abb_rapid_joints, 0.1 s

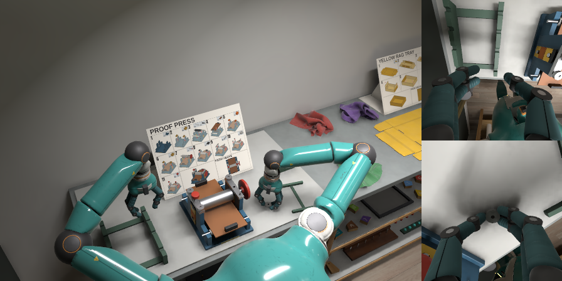R joints 131 104 -101 135 -79 79 17, 370 -306 26, 1 0 -100, -78 -62 0, 19, tips 0 -18 146, 12 17 147, -12 18 147. L joints 133 70 -67 102 -62 108 -28, 448 168 222, -1 1 -100, -12 -99 0, 42, tips 0 30 145, 12 -29 147, -12 -29 147. Torso joints 376. Base. Camera -372 443 1177, 65 -42 -63, -54 -84 0
T_ROB_R: MoveAbsJ [130.6,103.7,-101.1,135.2,-78.8,79.0,17.1], vmax, fine, tool0;
T_ROB_R: g_MoveTo 18.9;
T_ROB_R: Set_thumb [0.0,-18.5,146.1];
T_ROB_R: Set_index [11.5,17.4,147.2];
T_ROB_R: Set_middle [-11.5,17.7,147.1];
T_ROB_L: MoveAbsJ [133.1,69.9,-67.3,102.4,-62.4,108.4,-28.2], vmax, fine, tool0;
T_ROB_L: g_MoveTo 42.0;
T_ROB_L: Set_thumb [0.0,30.1,145.4];
T_ROB_L: Set_index [11.5,-29.2,147.0];
T_ROB_L: Set_middle [-11.5,-28.8,146.8];
Set_torso [376.0];
Set_base [0.0,0.0,0.0];

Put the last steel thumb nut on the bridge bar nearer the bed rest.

T_ROB_R: MoveAbsJ [130.3,103.6,-101.2,135.1,-79.0,78.8,17.2], vmax, fine, tool0;
T_ROB_R: g_MoveTo 1.1;
T_ROB_R: Set_thumb [0.0,-0.5,136.9];
T_ROB_R: Set_index [11.5,3.5,141.0];
T_ROB_R: Set_middle [-11.5,2.8,141.0];
T_ROB_L: MoveAbsJ [133.1,69.9,-67.3,102.3,-62.5,108.5,-28.2], vmax, fine, tool0;
T_ROB_L: Set_index [11.5,-29.1,147.0];
